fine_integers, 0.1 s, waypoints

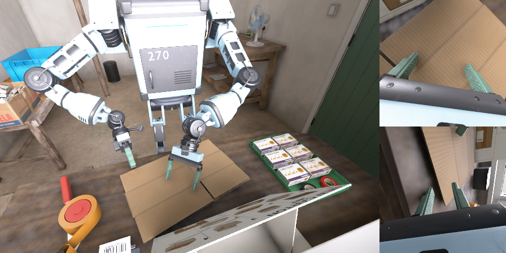R 405 -224 31, 78 25 -57, 54 17 82, 39. L 530 -44 29, 46 -36 -81, -62 -79 0, 101. Base. Camera 944 -89 586, -79 16 -59, 22 98 -2
40462,-22363,3142,14084,19265,10087,3899,53048,-4407,2896,26587,-9150,8579,10103,0,0,0

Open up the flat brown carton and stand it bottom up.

41091,-22297,3342,14150,19249,10049,3973,53048,-4407,2096,26640,-9137,8489,10100,19,1,-2
